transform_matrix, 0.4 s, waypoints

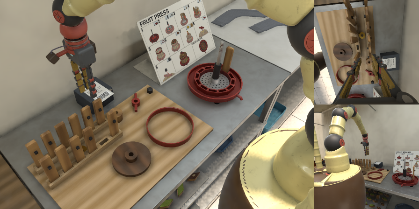R 652 267 249, -1 -1 -100, 100 9 -1, 36. Base. Camera -13 509 884, 54 -43 -72, -61 -79 1
matrix: -0.092 0.996 -0.007 0.652 0.996 0.092 -0.011 0.267 -0.011 -0.008 -1.000 0.249; gripper: 0.036
base: 0.000 0.000 0.000

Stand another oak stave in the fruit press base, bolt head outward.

matrix: -0.143 0.990 -0.006 0.661 0.990 0.143 -0.004 0.342 -0.003 -0.007 -1.000 0.214
